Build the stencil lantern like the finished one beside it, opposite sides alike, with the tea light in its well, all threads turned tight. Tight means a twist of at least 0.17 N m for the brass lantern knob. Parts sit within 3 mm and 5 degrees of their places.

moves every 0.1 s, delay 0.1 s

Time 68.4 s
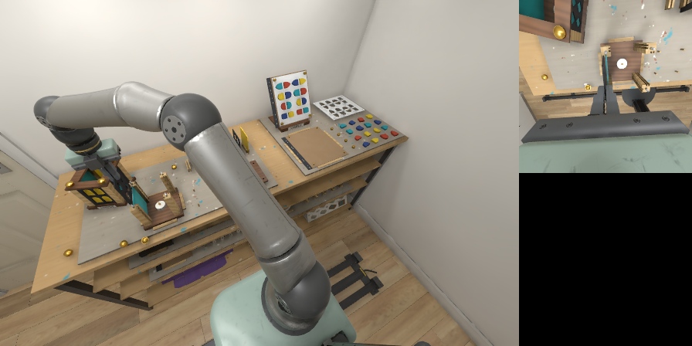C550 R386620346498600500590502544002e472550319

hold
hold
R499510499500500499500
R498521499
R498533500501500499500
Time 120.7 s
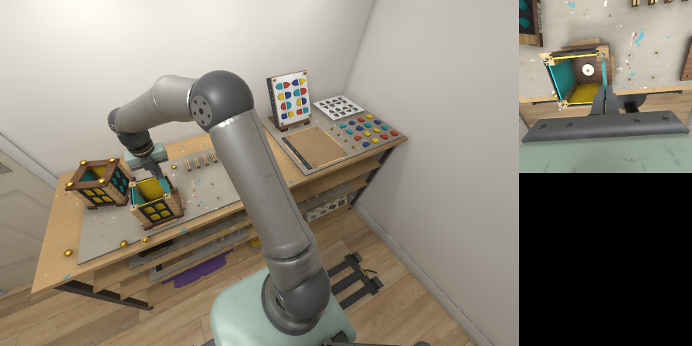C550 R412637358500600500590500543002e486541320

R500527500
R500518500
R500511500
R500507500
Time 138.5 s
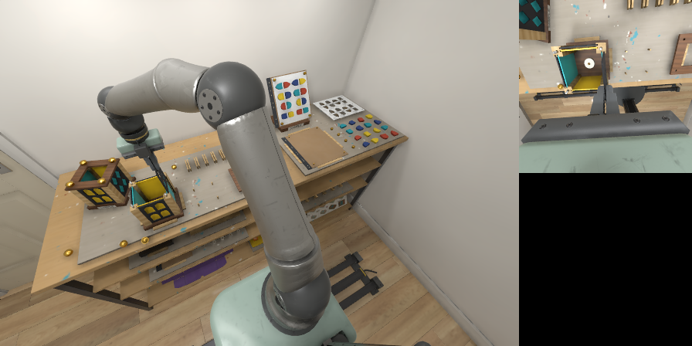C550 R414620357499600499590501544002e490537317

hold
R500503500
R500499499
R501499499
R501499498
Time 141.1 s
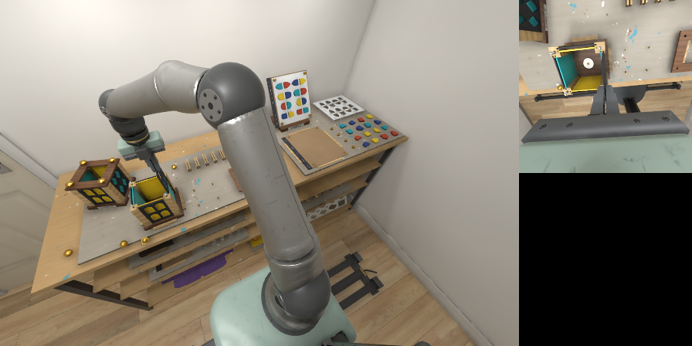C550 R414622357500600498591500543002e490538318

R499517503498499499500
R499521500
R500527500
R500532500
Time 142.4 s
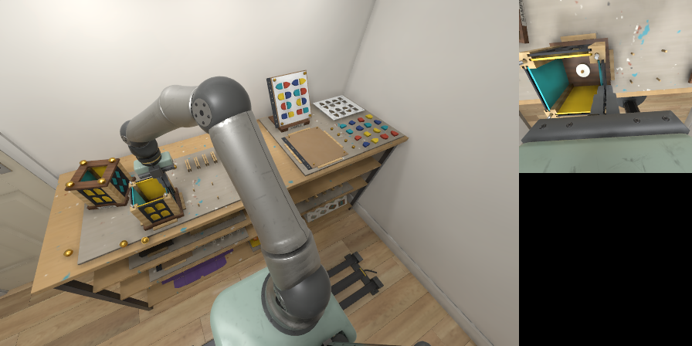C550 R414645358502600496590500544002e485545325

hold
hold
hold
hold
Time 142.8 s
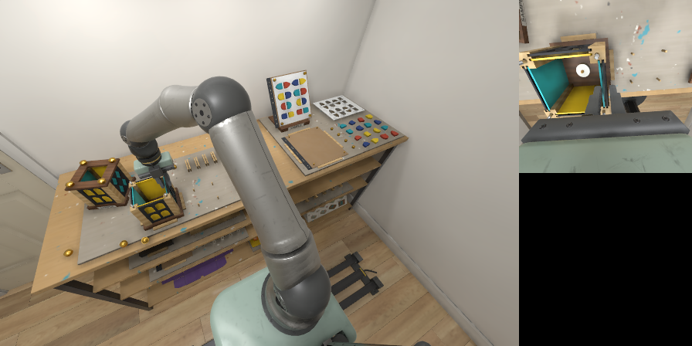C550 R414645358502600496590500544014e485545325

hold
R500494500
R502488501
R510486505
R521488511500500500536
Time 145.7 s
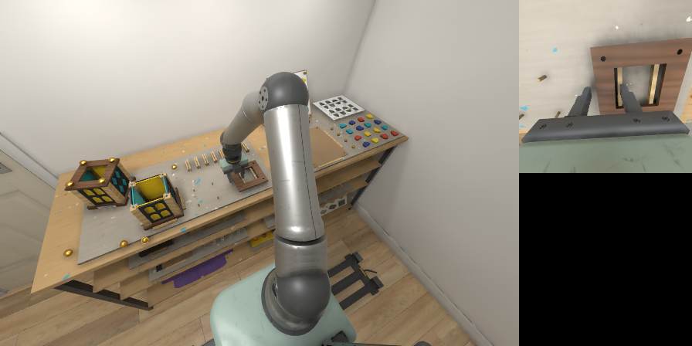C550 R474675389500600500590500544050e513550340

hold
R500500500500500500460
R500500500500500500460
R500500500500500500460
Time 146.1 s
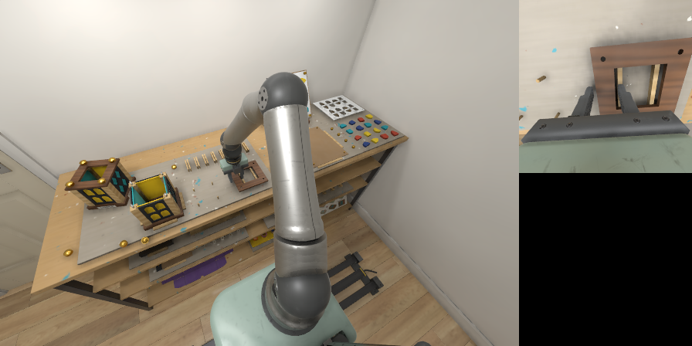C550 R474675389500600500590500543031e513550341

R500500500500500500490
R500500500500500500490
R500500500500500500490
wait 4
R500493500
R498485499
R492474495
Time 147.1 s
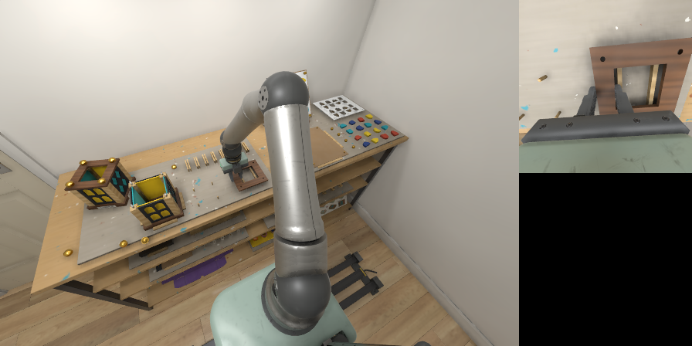C550 R474672388500600500590500543031e513548339

R483465492
R469462485
R457464480
R450469476
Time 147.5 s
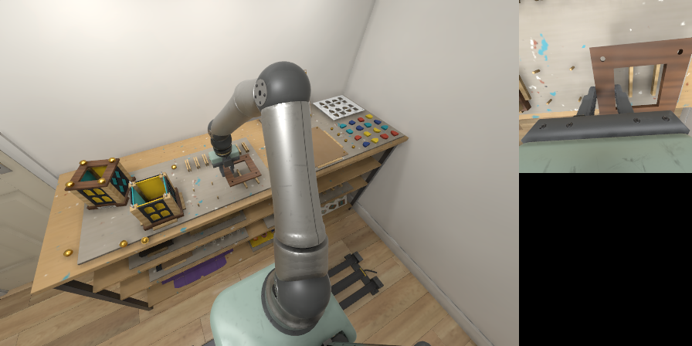C550 R464658384500600500590500543031e511542333

R448473475
R447477475e480497490
R446480474
R446481474
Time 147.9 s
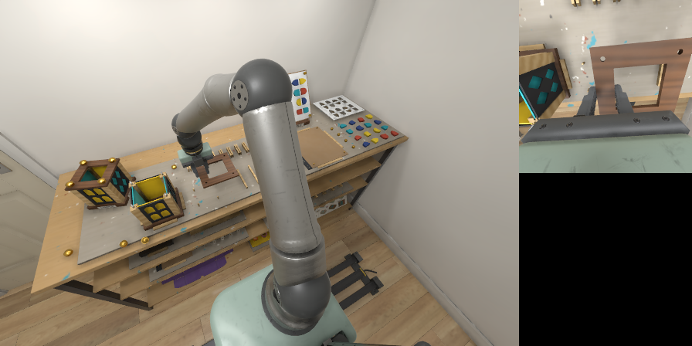C550 R441647373500600500590499543031e502539326

R446480474
R446480475
R446480475
R446482474
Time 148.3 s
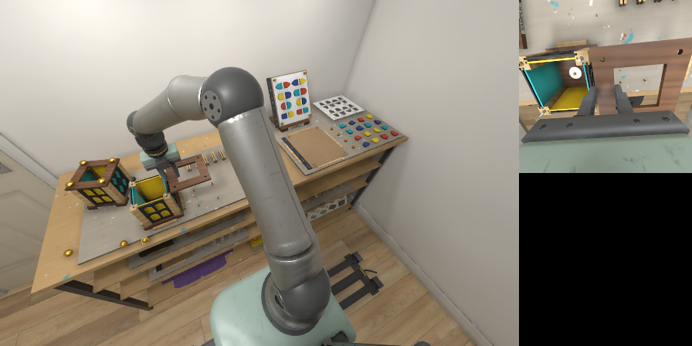C550 R414637360501600500590500543031e487542321

R446484474
R450488476e471516497
R457494479
R469503485
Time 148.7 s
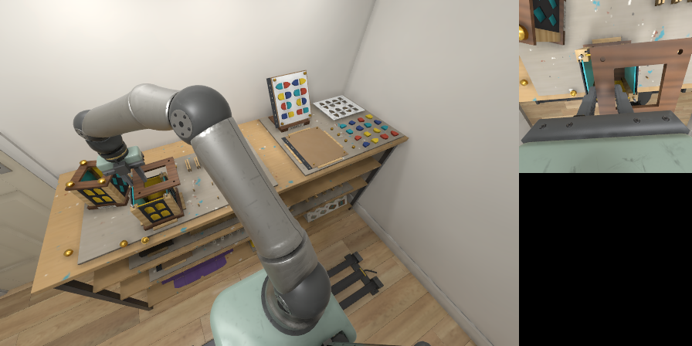C550 R392632349501600500590499543031e474548319

R479511490
R490513495
R497510499
R500505500
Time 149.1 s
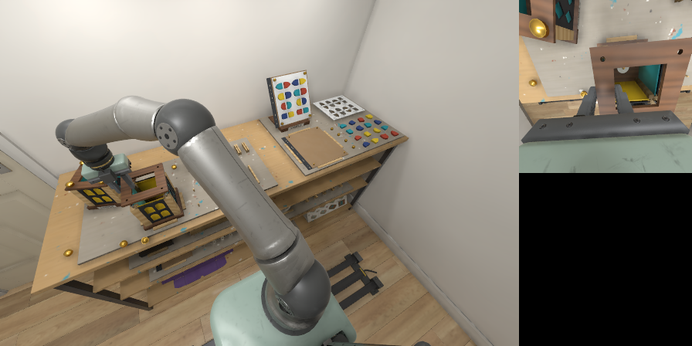C550 R386636346500600500590500543031e469552319

hold
hold
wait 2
R500505500500501500500
R500510500
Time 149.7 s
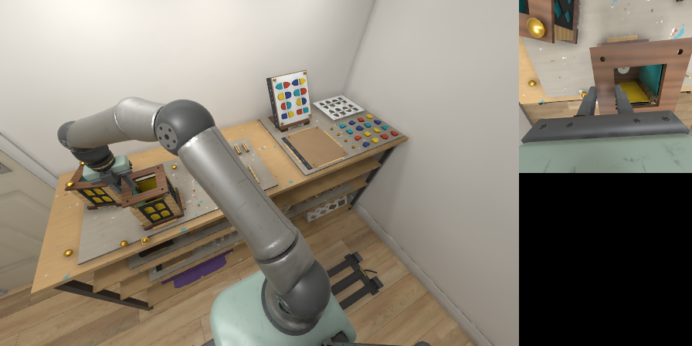C550 R386637346500600500590500543031e469552319

R500511500
R500510500
R501509500
R500507500
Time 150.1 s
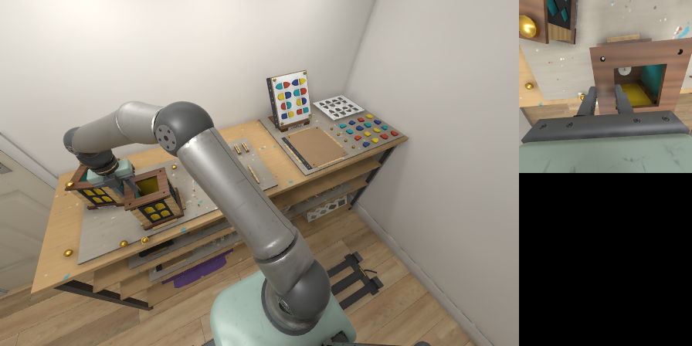C550 R386642346500600500590500543031e468554320

R500504501
R500503500
hold
hold
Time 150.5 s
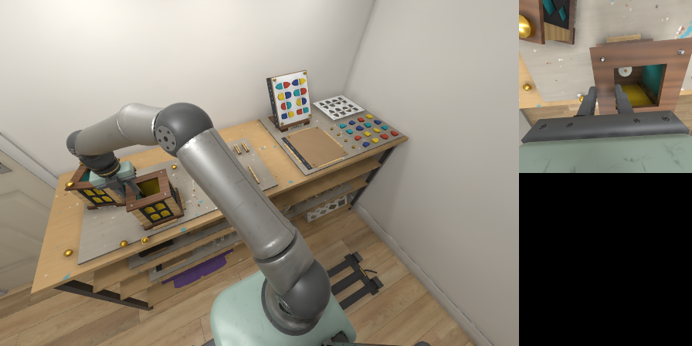C550 R386644346500600500590500543031e468554320

hold
R500501500
R500503500
R500504500
hold
R500501500
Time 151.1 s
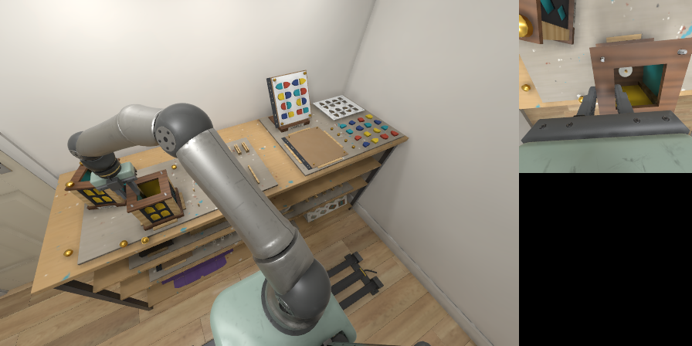C550 R386645346500600500590500543031e467555320

hold
hold
R500501500500500500515
hold
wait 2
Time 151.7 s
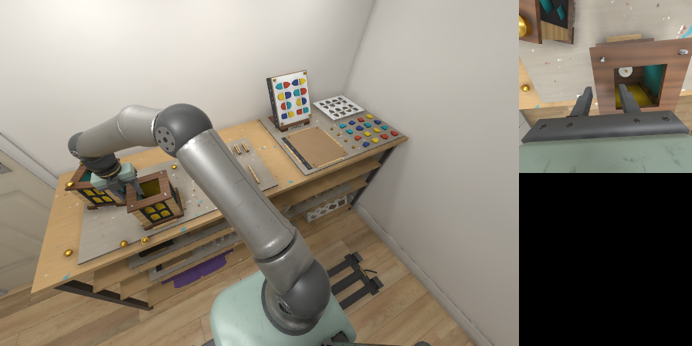C550 R386645346500600500590500543046e467555320

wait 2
R501493499500498500500
R501486497499493500500
R504485490497477498500
R506488483494461495490
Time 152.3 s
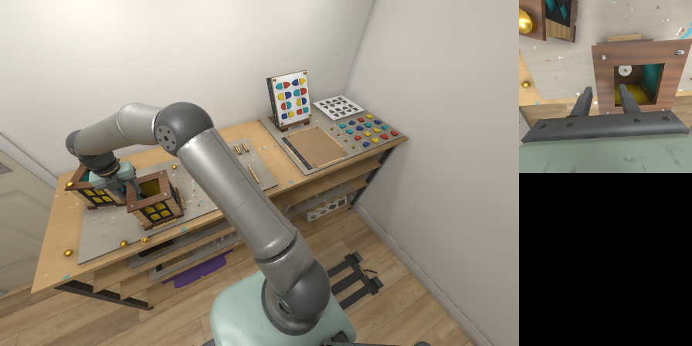C550 R387642346500600500588500547046e468554320

R507490479494454493500
R508492480495453493500e498506504
R508493481497454492500e496505501
R508493482498454492500
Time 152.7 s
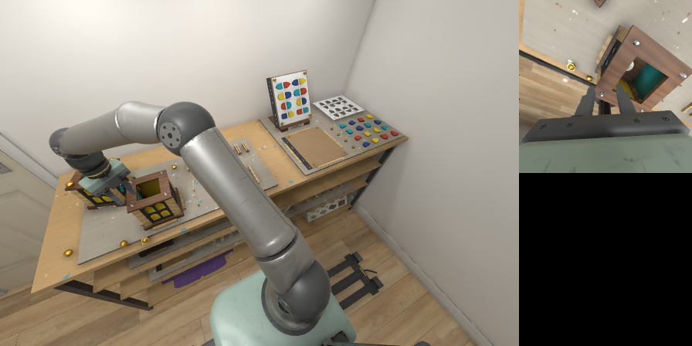C550 R390637336513599496534500594036e468555322

R507493481499453491500
R507494482501453491500
R507497483503454492500
R506499483504454492500
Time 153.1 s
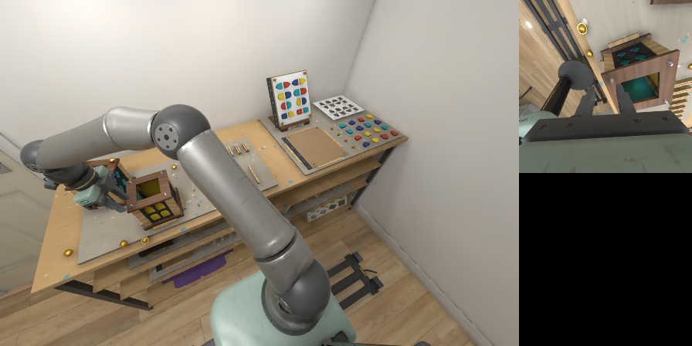C550 R393634328524596510464500593036e466553317

R505504485505454493500e503491492
R503509486506454494500e505491494
R502513489507454495500
R499516491508453497500
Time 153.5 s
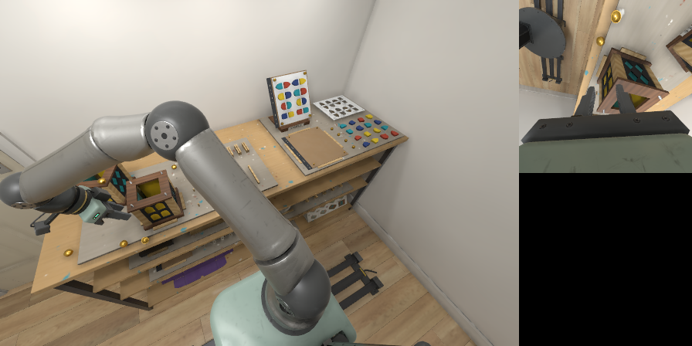C550 R395637322518592535412500547036e468549314

R497518494508453499500
R497520496508455500500e513491502
R496523497507460501500e510496505
R496529497506467501500e504501506
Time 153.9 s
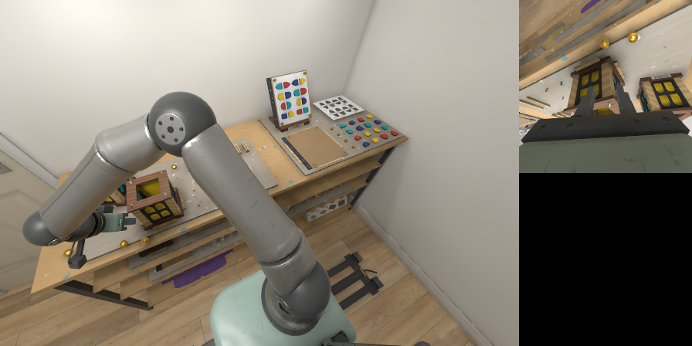C550 R394645320489586549402500479036e473545314

R498537498503481501500e492511508
R500544499e482521509
R500542500e480523508
R500534499
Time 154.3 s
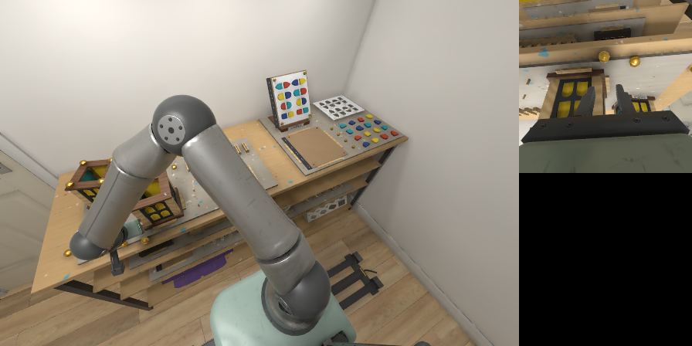C550 R393660319477584548410501456036e469550317

R500522500
R500513501
R500506500
hold
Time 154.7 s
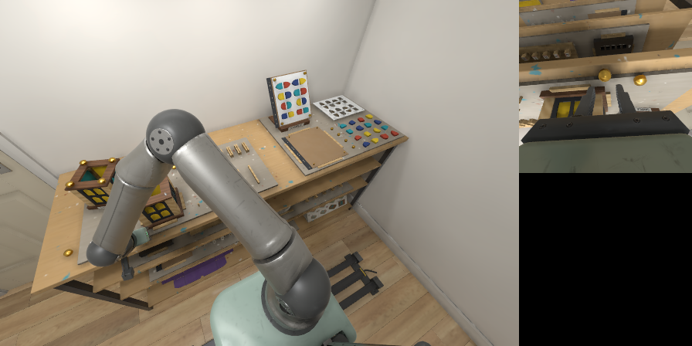C550 R393671319477584548410500457036e464556318

hold
hold
hold
R500511500501499501500
R500521500502499501500
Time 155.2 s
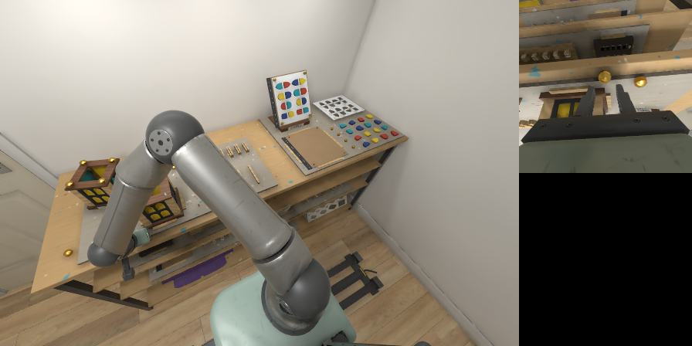C550 R393672319477584549410500457036e463557318

R500520500
R500512500
R501506500
hold
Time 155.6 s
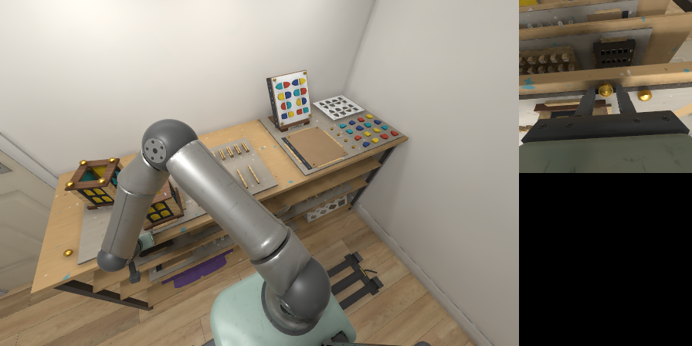C550 R393679319476583550410500456036e459562319

hold
R500500500500500500481
hold
hold
hold
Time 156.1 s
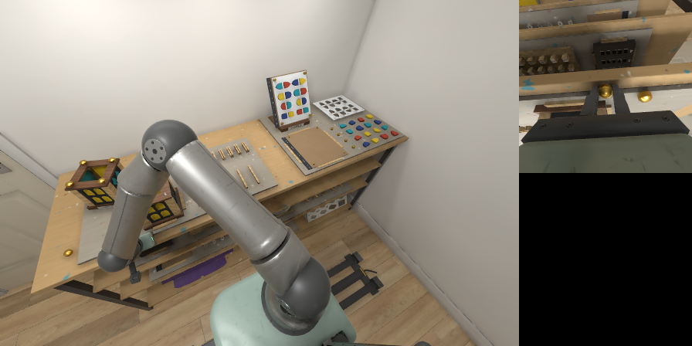C550 R393679319476583550410500456024e459562319

hold
R500500500500500500492
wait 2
R500494500
R500486500
R500474500e513484498
R500463500e519477497
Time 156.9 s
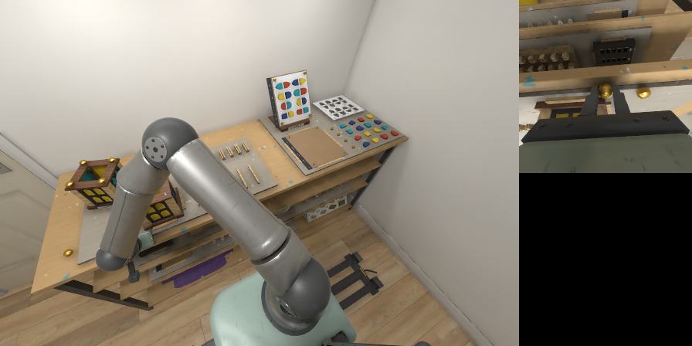C550 R393676319476583550410500456024e460560318

R500451500497497499500e529469496
R500445499493492496500e537468499
R500450500488485491500e541482517
R499457502483478488500e539501536
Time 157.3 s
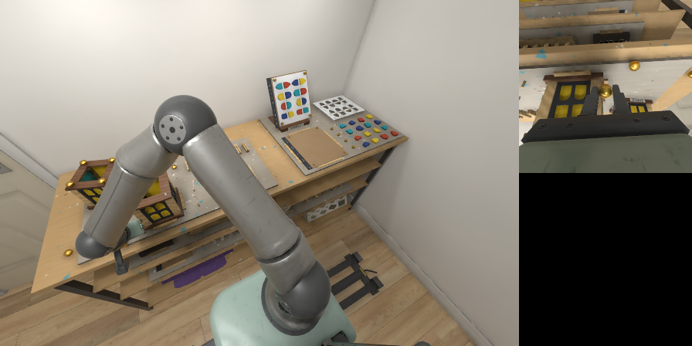C550 R393654318476588542414501448024e477546320

R499461509481475485500e531515542
R500463515482475483500e516524537
R499472522485477484500e502529530
R499482529488480485500e492530522
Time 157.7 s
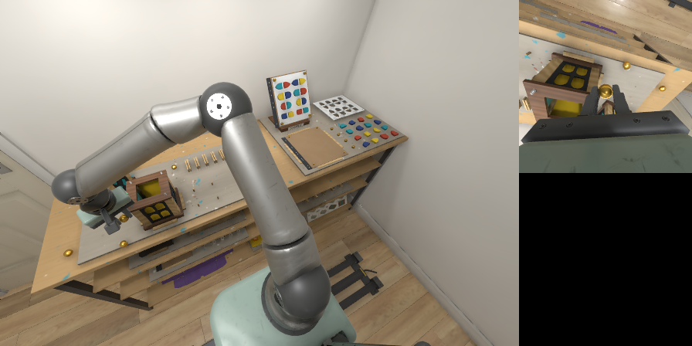C550 R393638322486598514435501424024e485552332

R499494528493487490500e490524514
R498503521497494495500
R500507511
R500508504
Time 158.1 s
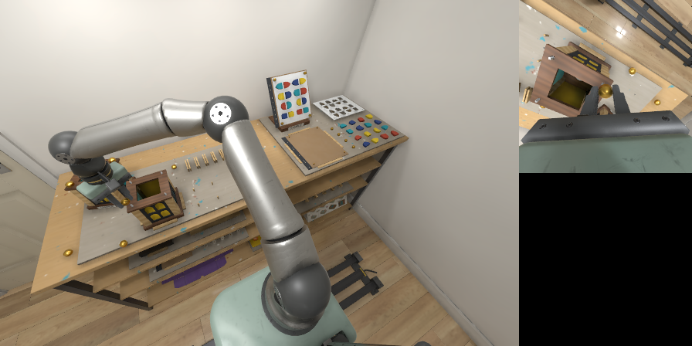C550 R393634333500600500453500412024e482562340

R500506500
hold
hold
hold
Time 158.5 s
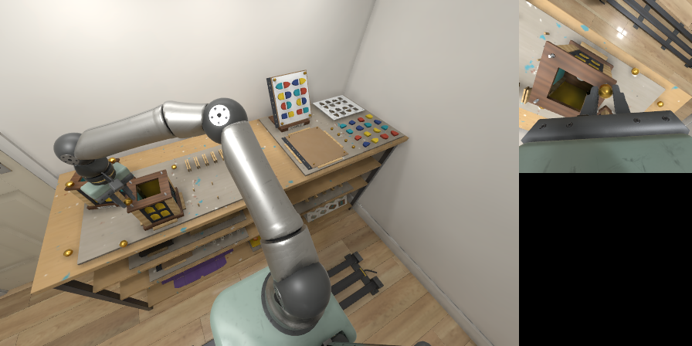C550 R393636334500600500453500412024e482563340

R499505501
R499509501
R500510501
R500508500
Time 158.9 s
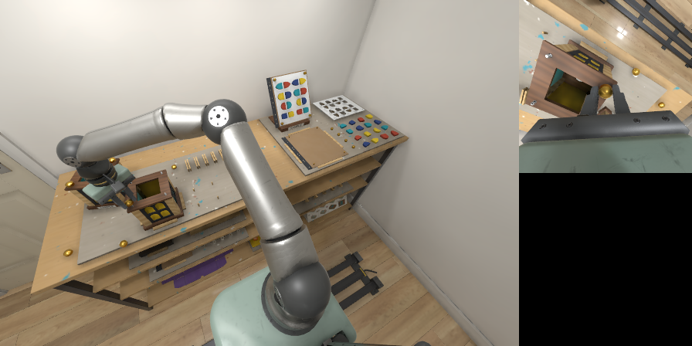C550 R393639334500600500453500412024e482564340

R500506500
R500504500
hold
hold
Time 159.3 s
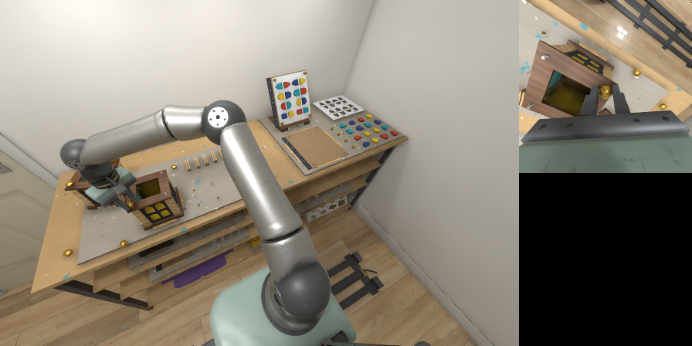C550 R393641334500600500453500412024e481564341

R500502500500523500500
R500502500500546500500
R500502500500554500500e497488489
R500502500500555500500
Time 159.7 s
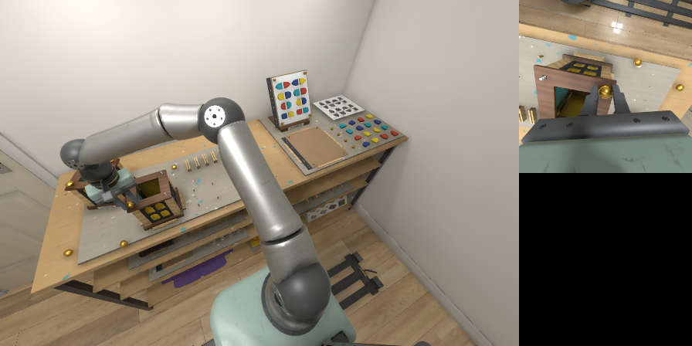C550 R393641334500600500414500449024e480560337

R500502500500555500500
R500502500500555500500
R500502500500555499500e495490487
R500502500500555499500
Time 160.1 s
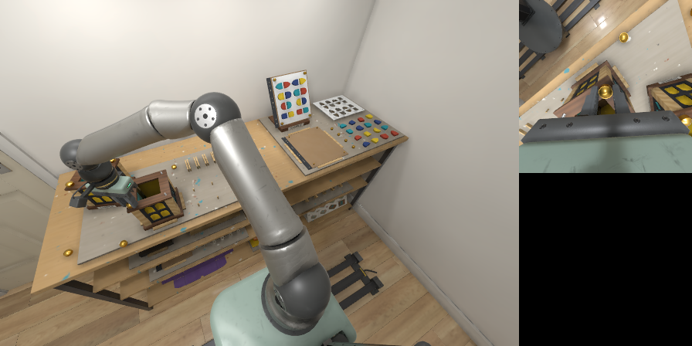C550 R392641334500600500404500529024e479555331

R500502501500555500500
R500502501500555500500
R500502501500555500500
R500502500500555500500e495493487
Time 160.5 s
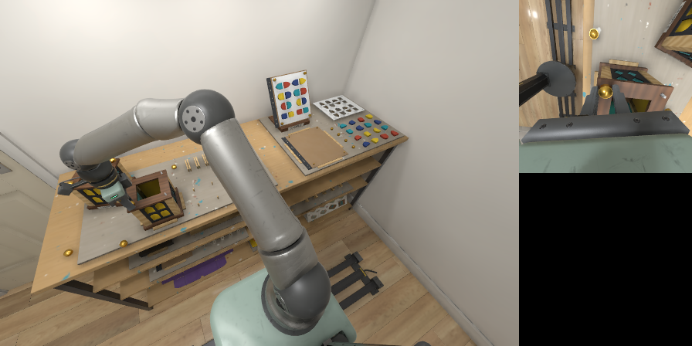C550 R392641334500600500457500590024e476550324

R500502500500555499500
R500502500500555499500
R500502500500555500500
R500502500500555500500
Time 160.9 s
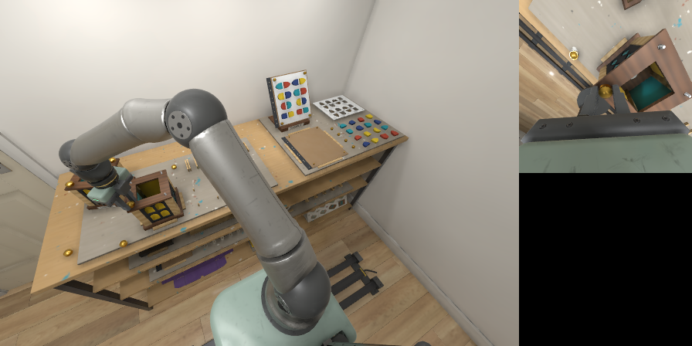C550 R392641334500600500527500596024e474548320

R500502500500555500500
R500502500500555500500
R500502500500555500500e495496489
R500502500500554500500
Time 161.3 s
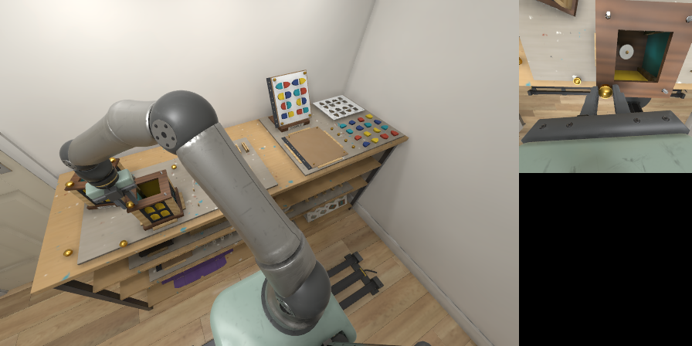C550 R392641334500600500589500545024e472545313

R500502500500554500500
R500502500500555500500
R500502500500555500500
R500502500500555500500
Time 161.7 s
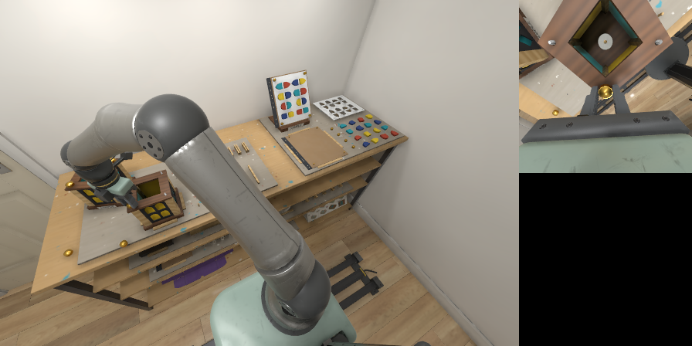C550 R393641334500600500590500455024e469544306

R500502500500555500500
R500502500500551500500
R500502500500532500500
R500502500500512500510
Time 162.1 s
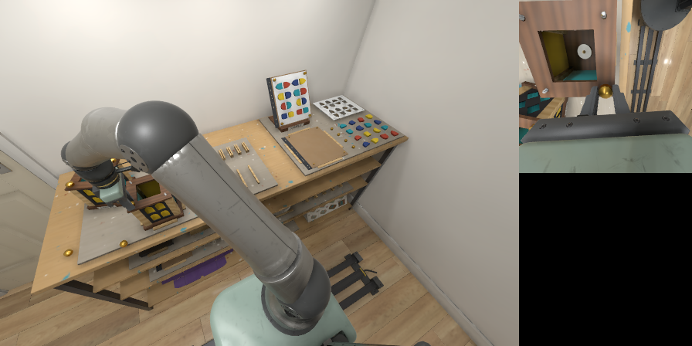C550 R393641334500600500541500409024e467543301

R500502500500502500506
hold
hold
R500499500500496500500
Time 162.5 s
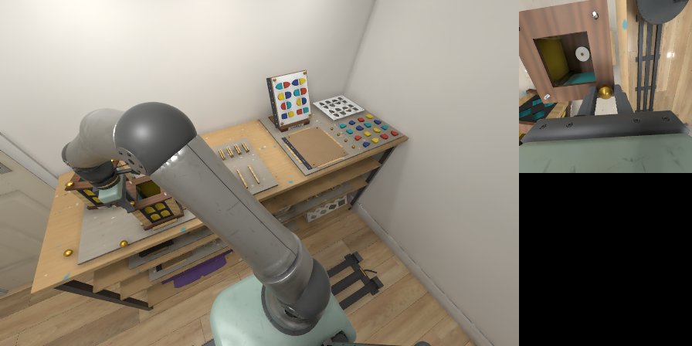C550 R393642334500600500540500408030e467543301

R499499500500477500500e504501509
R499500500500456500500
R500500501500446500500
R500500500500444500500
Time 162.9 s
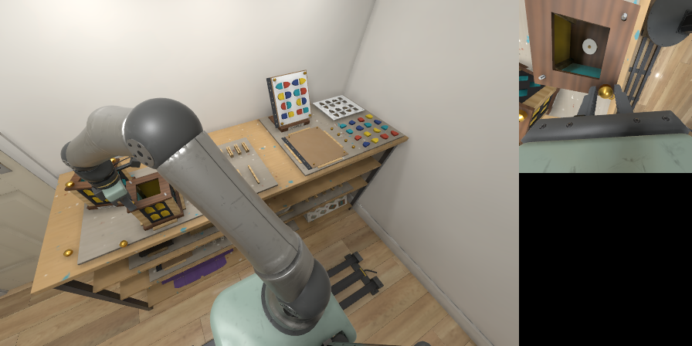C550 R393641334500600500582500443030e469543305

R500500500500444500500
R500501500500444500500
R500500499500444500500
R500500500500445500500
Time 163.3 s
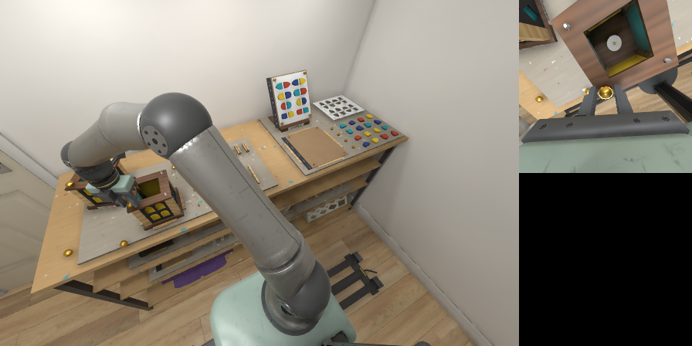C550 R393642334500600500599500515030e471544309

R500500500500445500500e507506517
R500500500500444500500
R500500500500444500500
R500500500500444500500
